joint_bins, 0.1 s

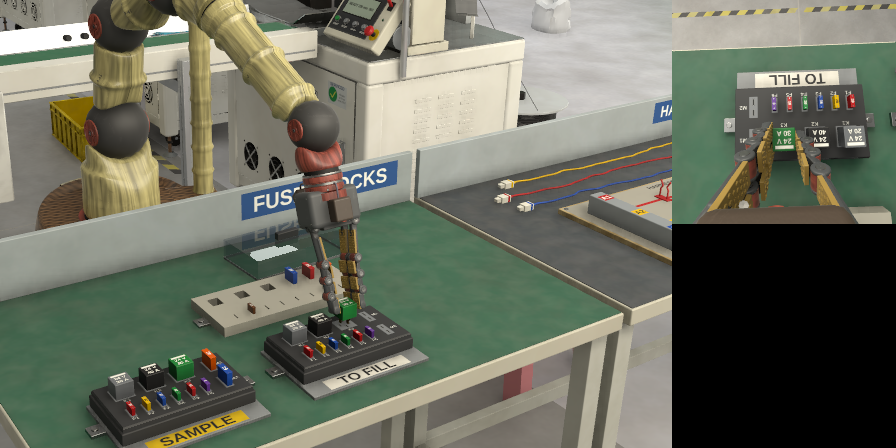R joints -20 9 43 67 -4 42 9, 705 240 79, 33 8 -94, 24 -97 0, 26. Torso joints 47. Base. Camera 2072 -308 848, -85 33 -40, 35 93 2

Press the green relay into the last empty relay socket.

128 128 128 128 128 128 128 0 128 128 128 128
